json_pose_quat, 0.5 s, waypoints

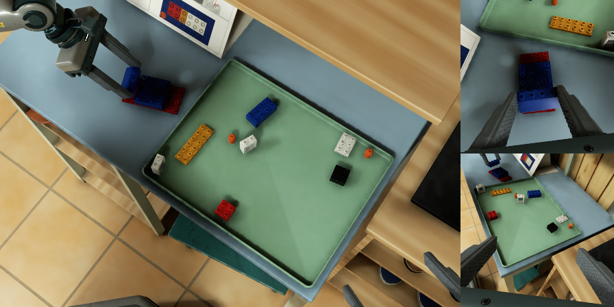R 529 -355 244, 41 64 -65, 84 -54 0, 128. L 614 281 67, 20 -46 -86, -92 -40 0, 62. Camera 293 -239 1140, 27 22 -94, 59 -81 -2
{"right": {"position": [0.529, -0.355, 0.244], "rotation": [0.203, -0.796, -0.435, -0.368], "gripper": 0.128}, "left": {"position": [0.614, 0.281, 0.067], "rotation": [0.143, 0.808, -0.528, 0.218], "gripper": 0.062}}

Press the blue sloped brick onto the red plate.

{"left": {"position": [0.615, 0.287, 0.040], "rotation": [0.144, 0.797, -0.545, 0.216], "gripper": 0.053}}
